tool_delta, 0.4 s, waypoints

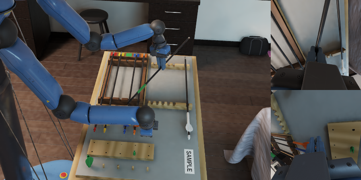R 73 1123 1172, 9 85 52, -10 53 -84, 7. L 153 1055 1576, 15 99 -4, 84 -15 -52, 8. Base. Camera 1229, 1 61 79, 100 -1 0

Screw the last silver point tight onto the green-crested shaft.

R496479490536503503493 L500500500501500566492 B500500500
